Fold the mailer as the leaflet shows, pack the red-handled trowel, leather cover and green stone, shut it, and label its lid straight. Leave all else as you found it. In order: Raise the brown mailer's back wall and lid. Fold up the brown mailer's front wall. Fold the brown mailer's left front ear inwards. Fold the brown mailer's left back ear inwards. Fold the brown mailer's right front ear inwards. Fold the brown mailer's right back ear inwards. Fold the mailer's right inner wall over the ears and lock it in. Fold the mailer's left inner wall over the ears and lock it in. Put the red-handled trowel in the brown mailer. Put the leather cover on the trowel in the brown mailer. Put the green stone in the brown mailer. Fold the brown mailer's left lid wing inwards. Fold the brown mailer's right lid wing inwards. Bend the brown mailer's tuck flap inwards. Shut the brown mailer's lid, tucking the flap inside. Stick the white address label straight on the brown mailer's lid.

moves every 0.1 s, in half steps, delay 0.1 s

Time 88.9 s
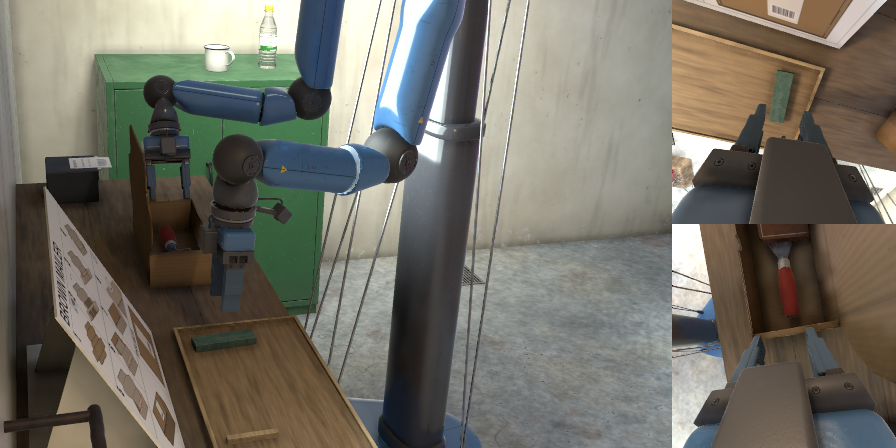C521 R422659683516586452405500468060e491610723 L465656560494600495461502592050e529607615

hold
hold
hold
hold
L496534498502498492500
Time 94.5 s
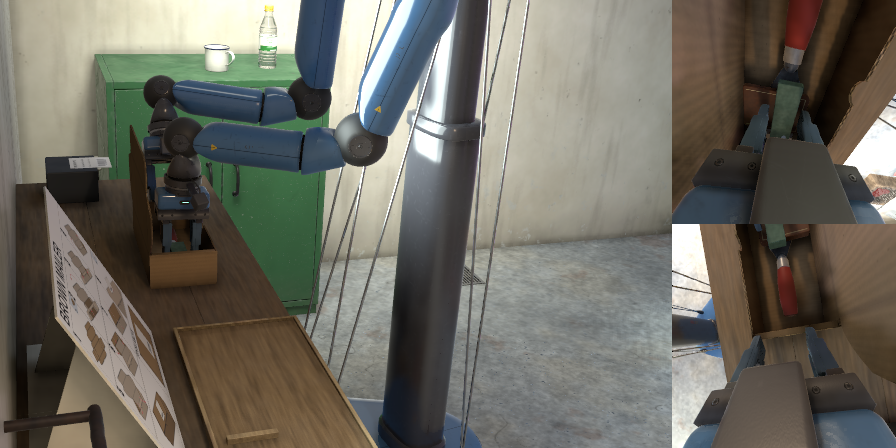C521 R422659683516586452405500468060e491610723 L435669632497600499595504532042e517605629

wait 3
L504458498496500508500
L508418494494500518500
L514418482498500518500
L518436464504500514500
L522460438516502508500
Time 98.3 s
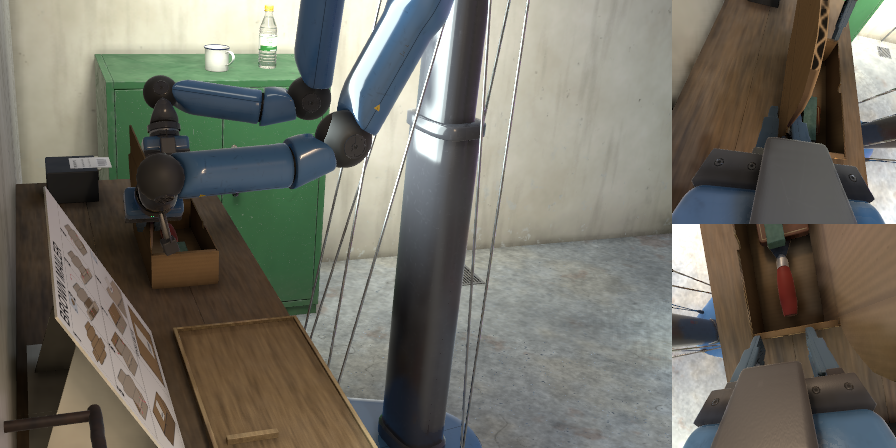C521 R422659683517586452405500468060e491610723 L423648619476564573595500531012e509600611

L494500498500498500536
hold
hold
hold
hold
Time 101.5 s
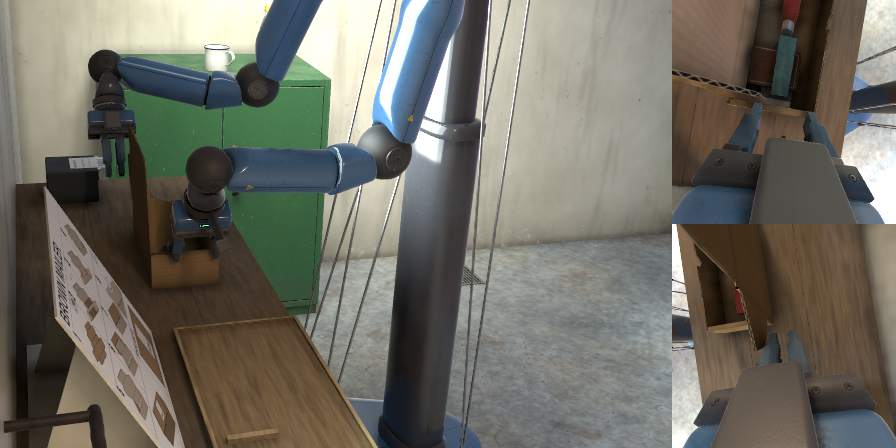C521 R394647681517585450406500467015e462603720 L445659614483586549594500533061e527607619

R516502504500502498518
R534502510498502494531
R538504500488500492500
R534504482480500492500
R532504464476500490500
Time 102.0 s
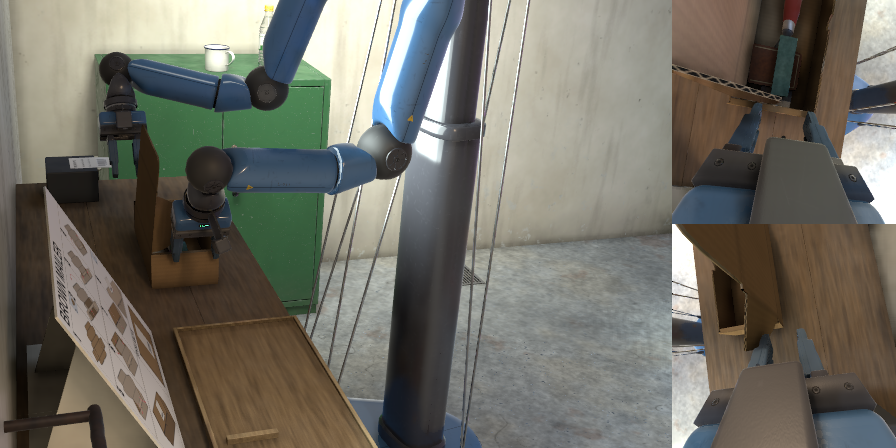C521 R401647682520581445405501467044e467605721 L445659614483586549594500533060e527607619

R526504452474500490500
R518506448474502490500
R510504450476502490500
R500502452486500494500
R490502456496500498460
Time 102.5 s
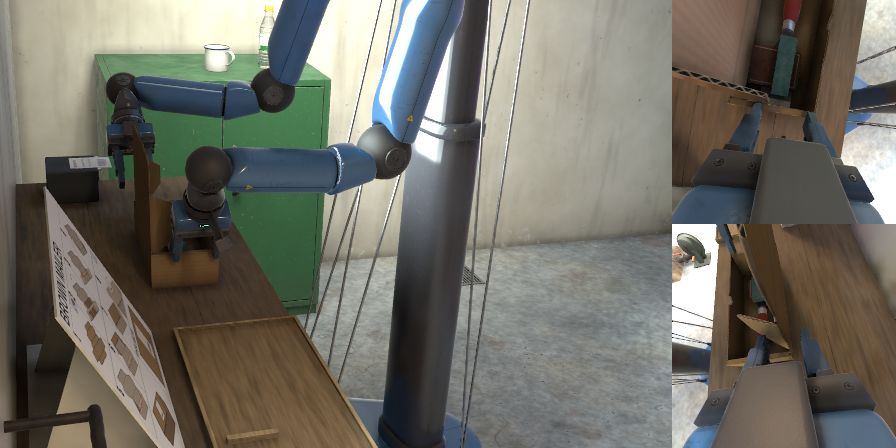C521 R407648670526565429406502467046e470606721 L445659614483586549594499533060e527607619

R496502468498502500460
R506502480500500500460
R506502490500500500460
R498502496500502500471
hold
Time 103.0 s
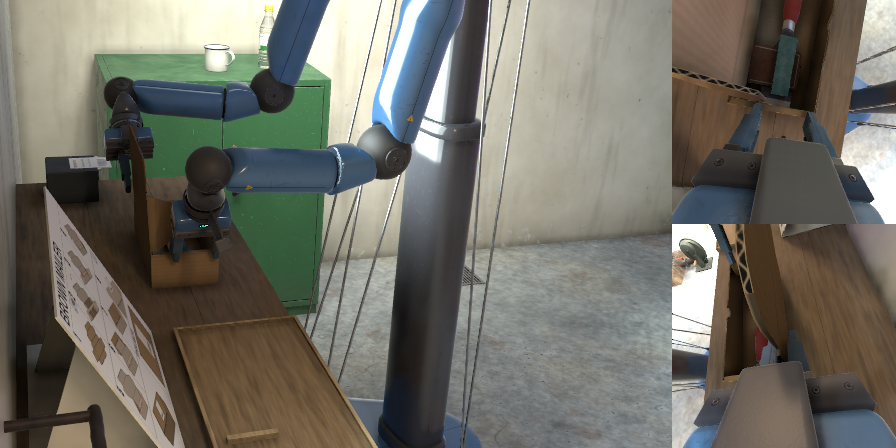C521 R408648664527564428406502467011e470606719 L445659614483586549594499533060e527607619

R494502498500500500536 L498522502496500500500
hold
hold
hold
hold
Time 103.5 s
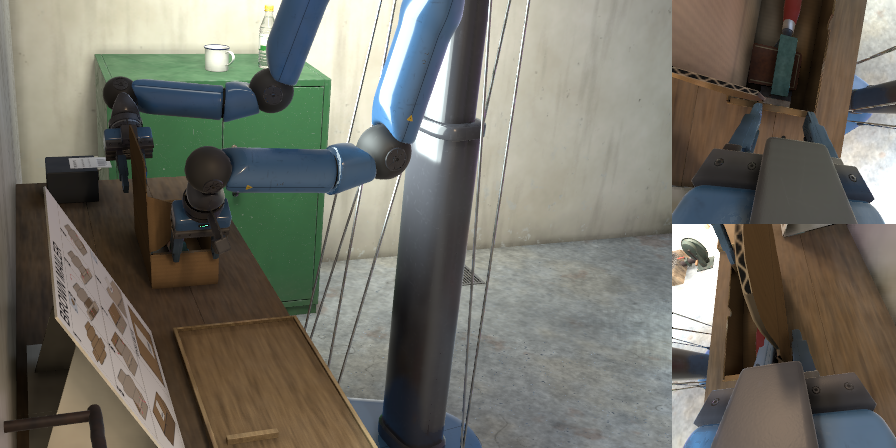C521 R408648664527564428406502466032e470606719 L445659614484586549594499533060e527607619

hold
R496504498500502500500
hold
R496502498
hold
hold
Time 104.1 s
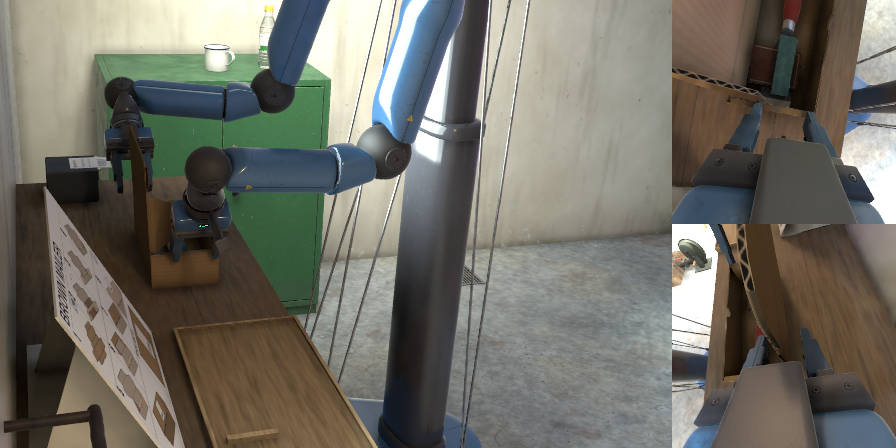C521 R408648664526564428406502467046e470606720 L445659614484586549594499533060e527607619

R496502520
R494502544504502500500
R482502562518502504500
R470494568532500512500
R474462550534504526500
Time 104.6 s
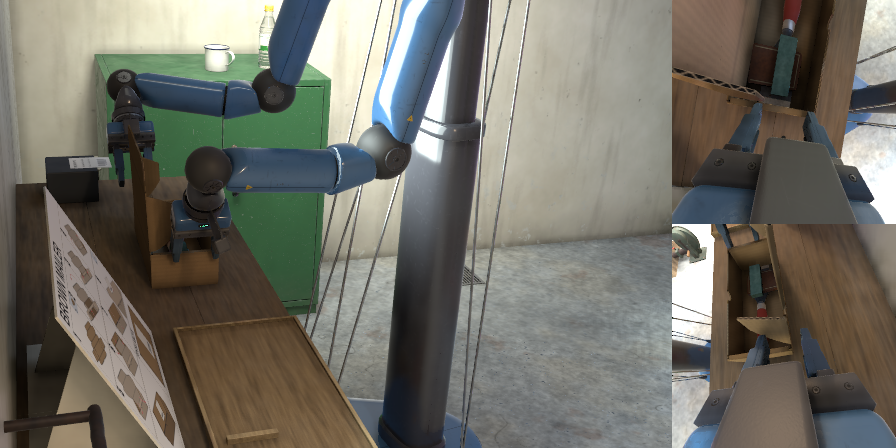C521 R405647675524571434405502468046e471606721 L445659614484586549594499533060e527607619

R484428526530510540500
R494416498530512548500
R498414476530512550500
R504430452528510544500
R510452432526508534500
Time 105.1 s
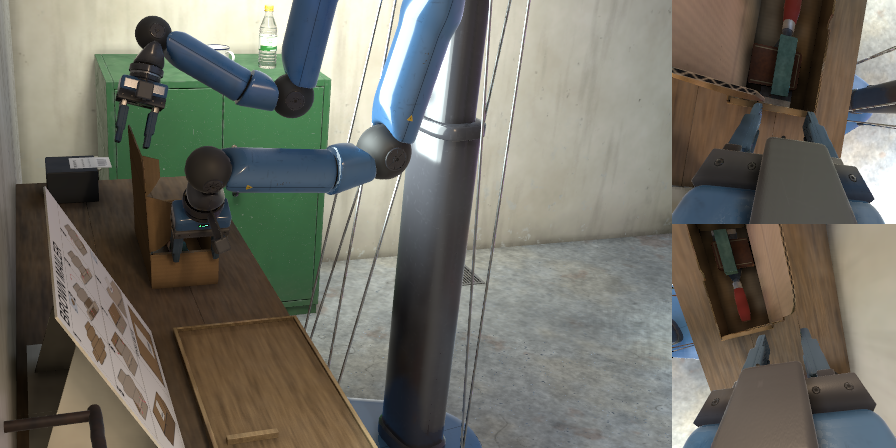C521 R403627677484589458408472474046e481609721 L445659614484586549594499533060e526607619

R517476416526508524500
R523494406526508516500
R525500400526506514500
R525502404524504512500
R516502440514502508500
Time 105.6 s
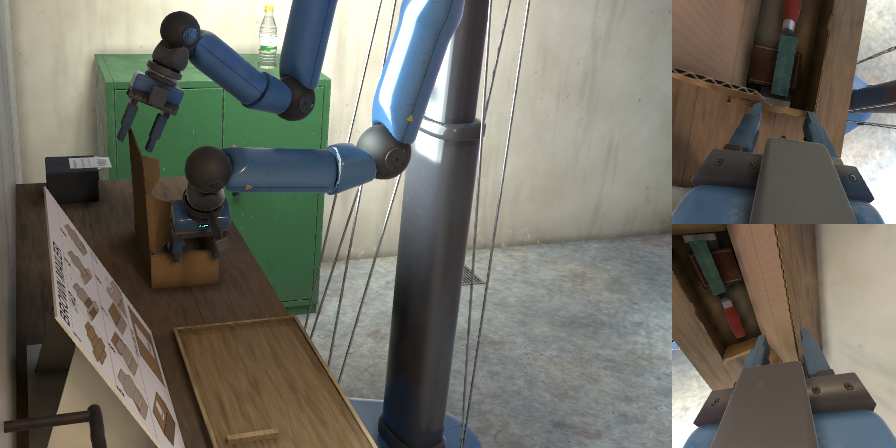C521 R410622653464592483413460471046e482608713 L445659614484586549594499533060e526607619

R502502480
R496502498 L498522502
R496502500500500498500
hold
R496504498500500500460
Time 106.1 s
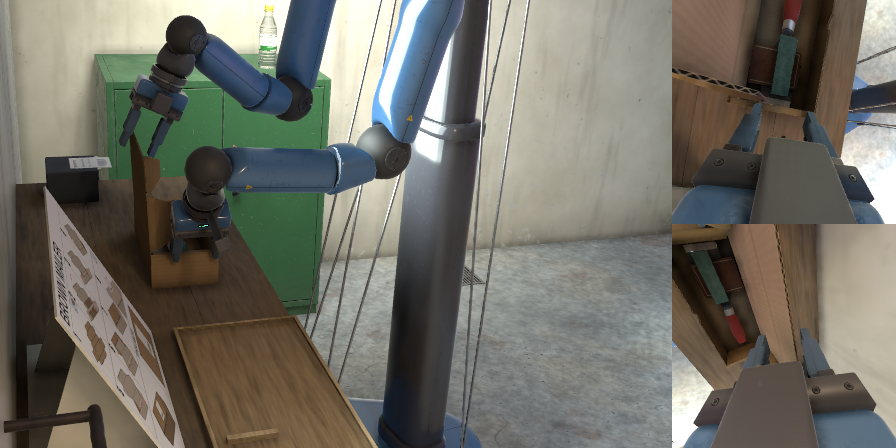C521 R412622648461591487414459471046e481607708 L445659614484586549594499533060e526607619

R496502498500500500460
R496502500500500500460
hold
R496504498500500498468
hold
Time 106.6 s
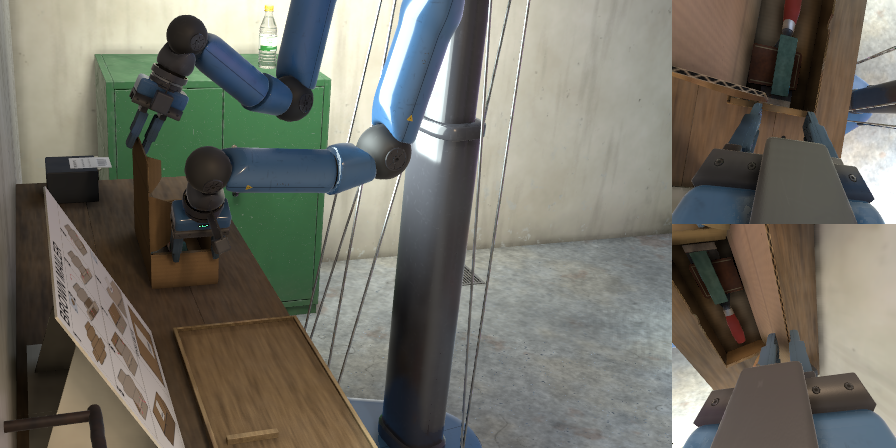C521 R412621648461591487414459471014e481607708 L445659614484586549594499533060e526607619

R494508498
hold
hold
hold
R494508498500500502500
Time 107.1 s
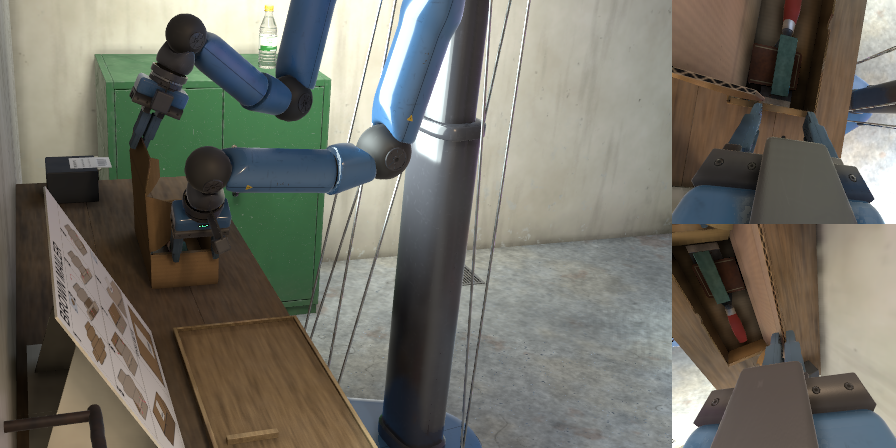C521 R412621648462592487413460471008e480607708 L445659614484586549594499533060e526607619

R506510502500500504500
R516512508498500510500
R516514508492500526500
R510518506488500540500
R506520506484500552500
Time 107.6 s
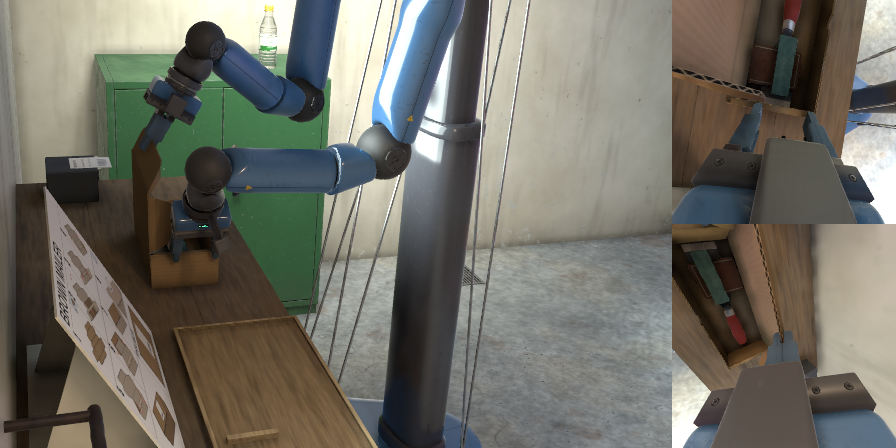C521 R416622650450585483419447473003e487609714 L445659614483586549594499533060e526607619

R504522506482500558500
R502524506480500560500
R500524506480500560500
R498522504482500556500
R498522504484500550500
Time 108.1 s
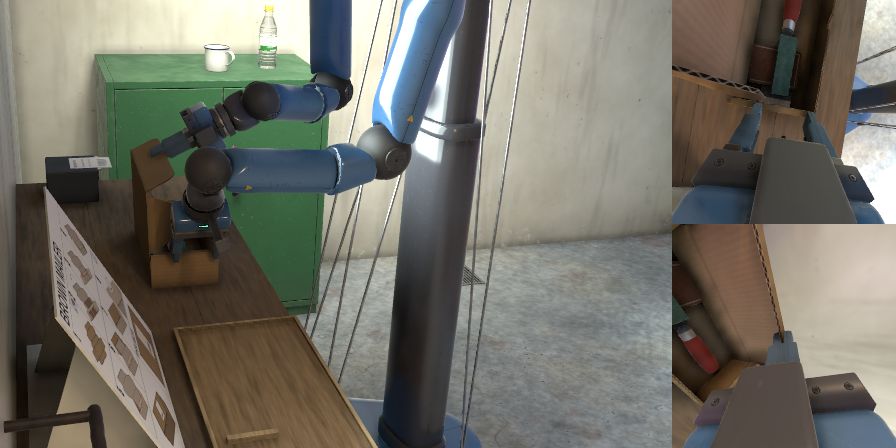C521 R419626651413539471462408488002e502608739 L445659614484586549594499533060e526607619

R498518502488498542540
R498512502494498522500 L500522502
hold
hold
hold
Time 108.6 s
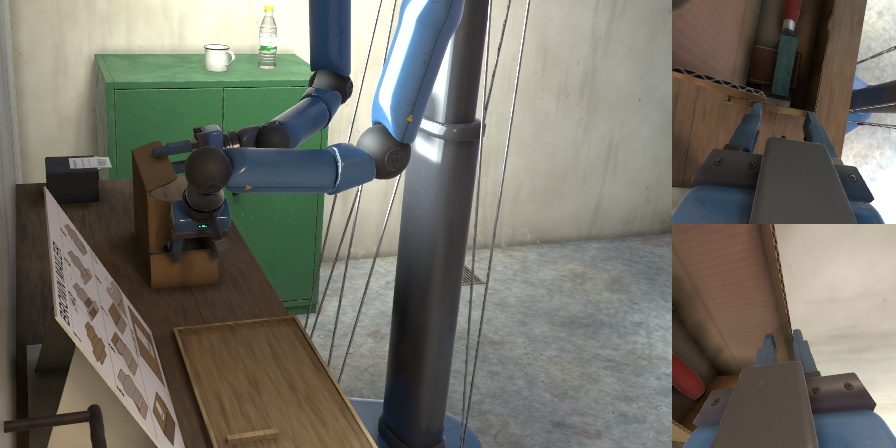C521 R420628651406514469487401496034e502607743 L445659614484586549594499533060e526607619

hold
R494510498
R492526496502500494500
R492540496504500490500
R494544498504500486500
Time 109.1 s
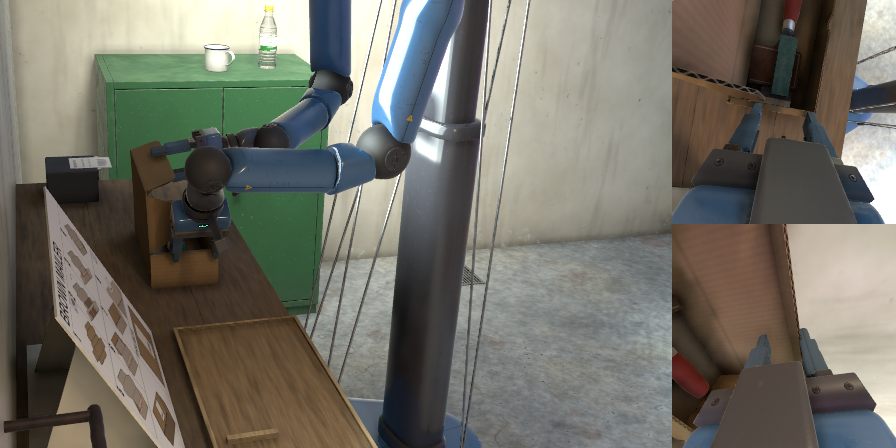C521 R419631651406516469485401495043e502607743 L445659614484586549594499533060e526607619

R494542498506500482500
R490538498508500480500
R488530496508500480500
R486526496508500480500
R492512498508500476505
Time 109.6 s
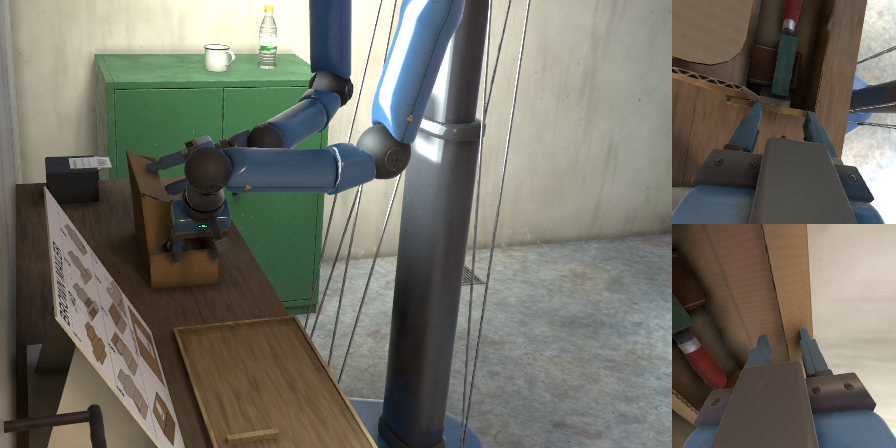C521 R418639651410531470470405490043e502608741 L445659614484586549594499533060e526607619

R514482506512502462500
R530454512516502450500
R530430508518500448500
R512416500518500450500
R482416490516498452500
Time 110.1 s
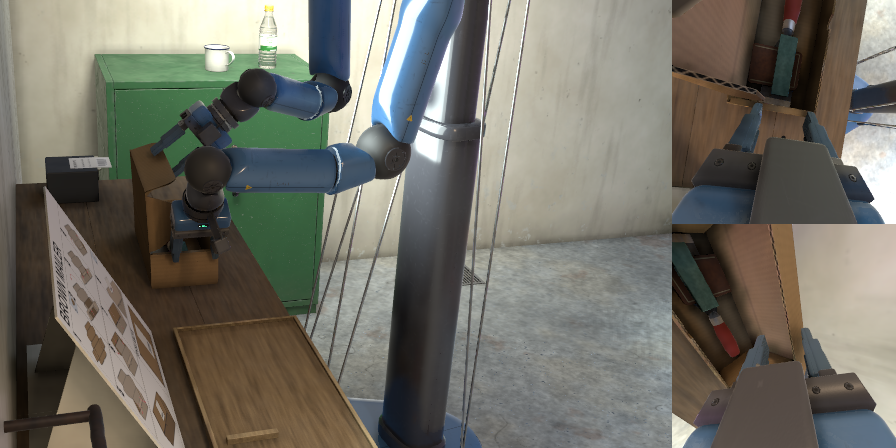C521 R424627653429566477437425479048e501608737 L445659614484586549594499533060e526607619

R456432480514498456500
R438466476514500460500
R440492478512500468500
R464500488506500482500
hold
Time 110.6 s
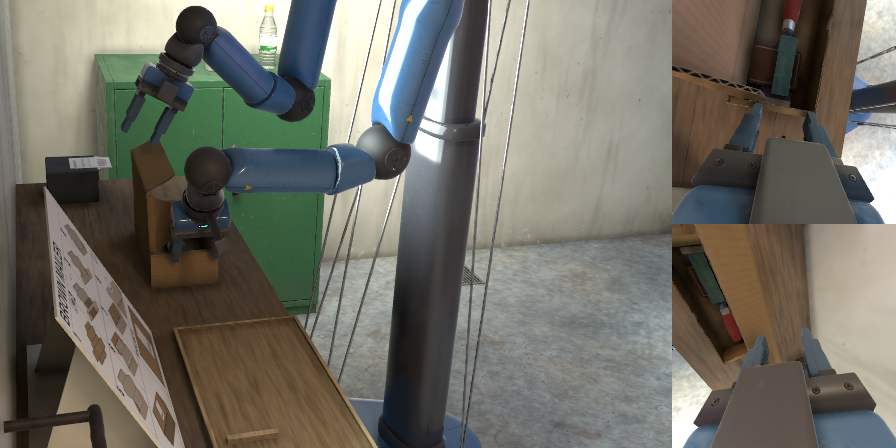C521 R412616649457589486416454471048e482608709 L445659614484586549594499533060e527607619

hold
hold
R502532500502500492500
R508562502506500484500
R514556504506500486500
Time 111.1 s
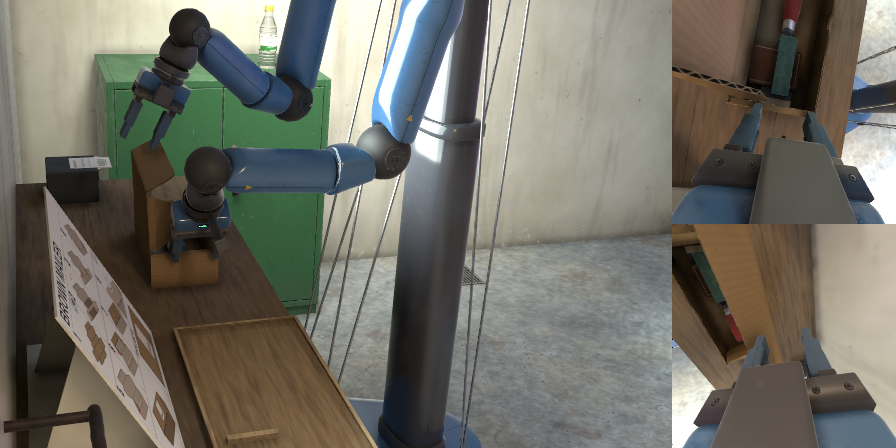C521 R413620649461591487414459471048e481607708 L445659614484586549594499533060e526607619

R520542506504502490500
R532540510502500492500
R542540512502500492500
R542542512502500494500
R536544512
